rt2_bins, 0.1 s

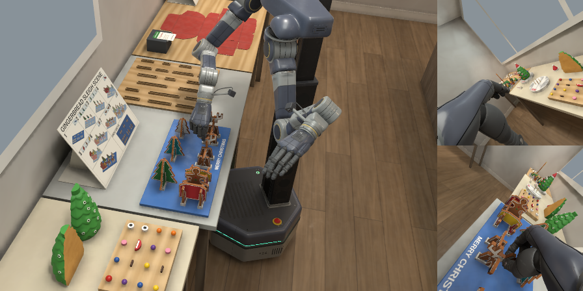R 351 232 921, 0 4 -100, 40 91 4, 0, tips 15 38 125, 17 56 125, 6 44 69, -10 41 61, -22 41 55. L 233 698 1169, 39 27 -88, -73 -49 -48, 96, tips 15 12 123, 21 -106 124, 4 -106 125, -13 -107 122, -28 -104 102. Base. Camera 676 1622 2128, -20 -73 -66, -97 22 6

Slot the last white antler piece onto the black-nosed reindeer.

0 128 128 128 128 128 128 255 128 128 128 128 128 128 128 128 128 128 128 128 128 128 128 128 128 128 128 128 128 0 128 128 128 128 128 128 128 128 128 128 128 128 128 128 128 128 128 128
